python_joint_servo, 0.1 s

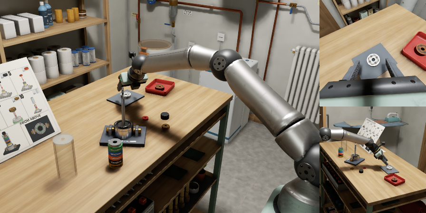R joints 22 59 23 53 -56 34 -130, 854 -216 72, 61 -35 -71, -49 -87 0, 70. Torso joints 463. Camera 14 778 651, 49 -74 -46, -82 -57 3
arm.servo_j([0.377, 1.038, 0.407, 0.929, -0.984, 0.601, -2.264])
arm.gripper.move(0.070)
torso.move(0.463)

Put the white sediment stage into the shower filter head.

arm.servo_j([0.369, 1.120, 0.418, 0.821, -0.976, 0.611, -2.311])
